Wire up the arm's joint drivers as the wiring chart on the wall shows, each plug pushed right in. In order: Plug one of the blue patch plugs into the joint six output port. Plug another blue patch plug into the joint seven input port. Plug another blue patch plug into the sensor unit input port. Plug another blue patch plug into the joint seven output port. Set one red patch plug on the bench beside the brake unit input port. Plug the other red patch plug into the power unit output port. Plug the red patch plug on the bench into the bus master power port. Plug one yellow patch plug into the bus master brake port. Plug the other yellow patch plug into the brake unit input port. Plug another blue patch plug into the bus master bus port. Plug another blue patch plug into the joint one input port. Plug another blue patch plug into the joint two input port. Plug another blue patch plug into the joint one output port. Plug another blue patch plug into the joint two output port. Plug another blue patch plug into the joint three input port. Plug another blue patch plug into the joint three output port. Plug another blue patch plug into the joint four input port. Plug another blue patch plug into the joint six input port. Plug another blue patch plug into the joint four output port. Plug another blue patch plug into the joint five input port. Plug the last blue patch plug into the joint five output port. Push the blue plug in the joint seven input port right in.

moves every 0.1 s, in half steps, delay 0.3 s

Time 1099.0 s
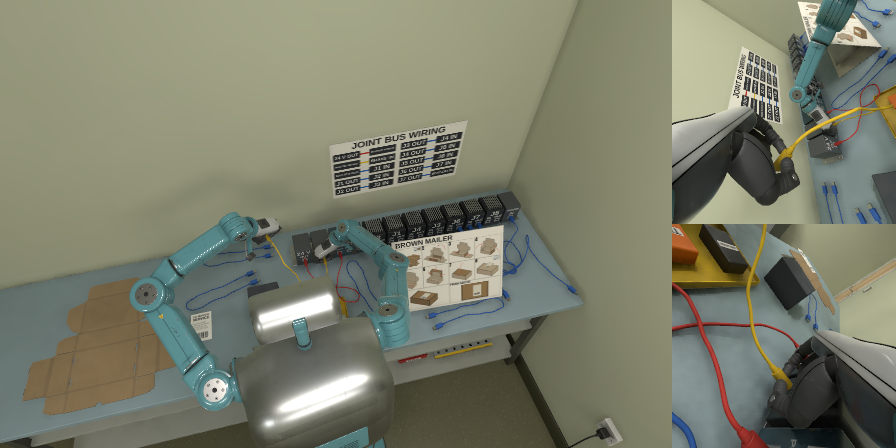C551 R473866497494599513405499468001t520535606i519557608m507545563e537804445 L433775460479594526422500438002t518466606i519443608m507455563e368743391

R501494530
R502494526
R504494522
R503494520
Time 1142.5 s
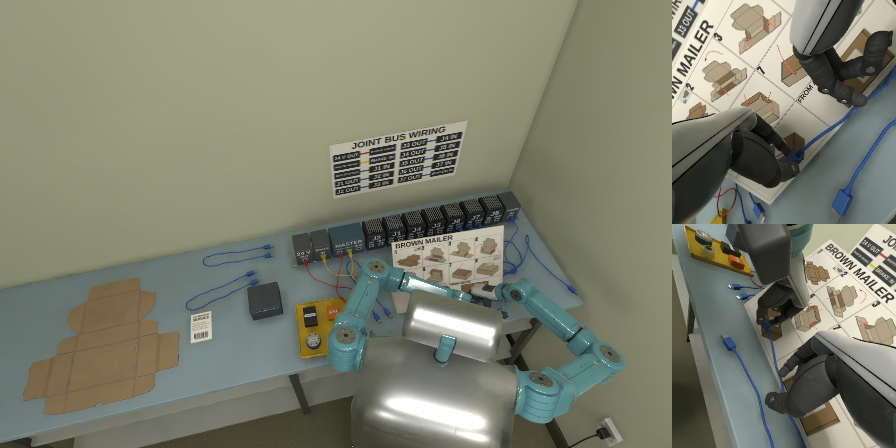C551 R612849430492599492431500572015t515525624i515569625m506543574e674801359 L581849437487599500504500400002t515466624i517440625m506456565e519793431

R436528487488536521500 L506472536499514492500
R442522496492532514500 L505480528499508494500
R457516502496522509500 L505488518498506496500
R472508505499514504500 L503494510
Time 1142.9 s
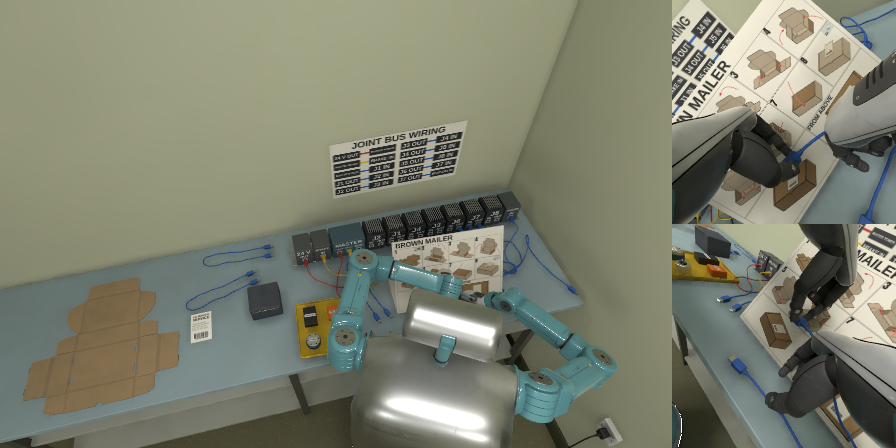C551 R599855426476596486448500586016t515525624i515569625m506543574e671806358 L584839444496600501485500401003t516466624i517440625m506455563e511785435

R485504507500508500500e493506507 L501498506
R495500504500504500500e498498506
R499500502
hold
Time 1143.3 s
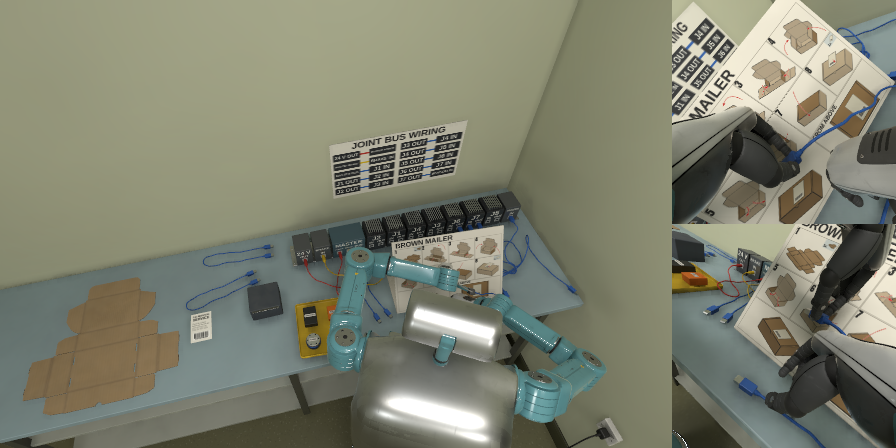C551 R591858427469594487462500592016t515525624i515569625m506543574e667812358 L584837448498600500481499402003t516466624i517440625m506455562e508784436

hold
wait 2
R493506495500502500500
R484512491500506500500
R473522486500510500500
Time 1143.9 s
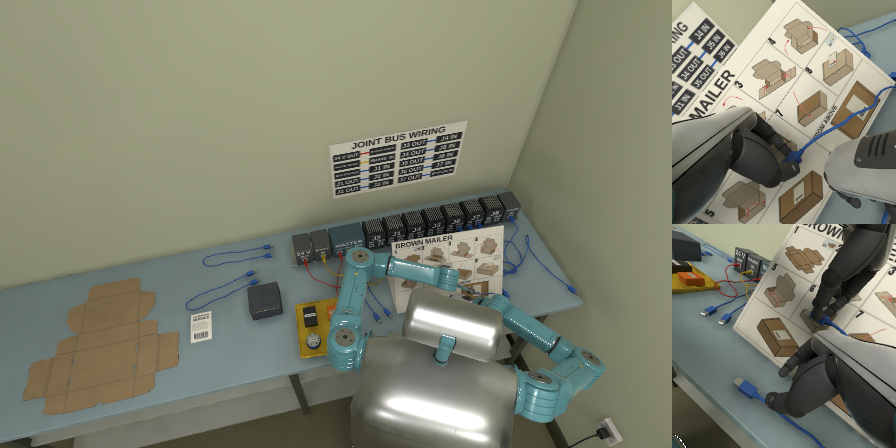C551 R590858427469594488463500593016t515525624i515569625m506543574e666812359 L584837448499600500482499402003t516466624i517440625m506455562e508784436

R467530484501512498500
R470532486501510498500
R480530491500506500500
R489528495
